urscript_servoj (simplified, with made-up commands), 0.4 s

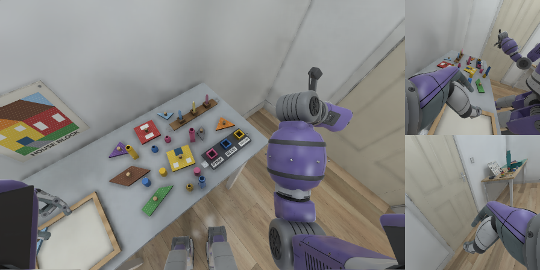R joints 19 0 3 116 -54 -92 117, 433 -382 190, 66 -38 -64, -50 -87 0, 26, tips 15 18 124, 15 75 126, 6 44 75, -10 40 66. L joints -48 51 39 100 127 -79 -47, 130 354 141, -38 -66 -64, -87 49 1, 27, tips 15 -18 125, 15 -75 126, 7 -44 74, -10 -40 66. Torso joints 512. Base. Head 0 59. Camera 104 0 592, 52 0 -86, 0 -100 0
right: servoj([0.3378, 0.0056, 0.0579, 2.0266, -0.9510, -1.6039, 2.0388])
right: rq_move(185)
right: set_thumb([0.015, 0.018, 0.124])
right: set_index([0.015, 0.075, 0.126])
right: set_middle([0.006, 0.044, 0.075])
right: set_ring([-0.010, 0.040, 0.066])
left: servoj([-0.8453, 0.8839, 0.6848, 1.7529, 2.2096, -1.3833, -0.8274])
left: rq_move(185)
left: set_thumb([0.015, -0.018, 0.125])
left: set_index([0.015, -0.075, 0.126])
left: set_middle([0.007, -0.044, 0.074])
left: set_ring([-0.010, -0.040, 0.066])
set_torso([0.512])
set_base([0.000, 0.000, 0.0000])
set_head([0.0005, 1.0287])

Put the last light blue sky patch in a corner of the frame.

right: servoj([0.3359, 0.0063, 0.0593, 2.0291, -0.9488, -1.6032, 2.0381])
right: set_thumb([0.015, 0.019, 0.124])
right: set_middle([0.005, 0.044, 0.074])
right: set_ring([-0.010, 0.040, 0.067])
left: servoj([-0.8471, 0.8825, 0.6861, 1.7557, 2.2089, -1.3827, -0.8270])
left: set_middle([0.006, -0.044, 0.073])
set_base([-0.031, 0.034, 0.2147])
